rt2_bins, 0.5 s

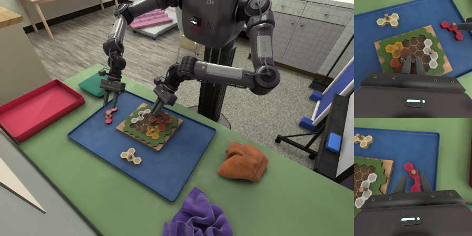R 617 -188 67, 62 23 -75, 35 -94 0, 36. L 524 32 89, 59 -19 -78, -30 -95 1, 11. Base. Camera 950 504 710, -54 -43 -73, -63 78 1

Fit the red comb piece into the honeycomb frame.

0 128 127 128 128 128 128 172 127 109 118 129 127 157 255 128 128 128
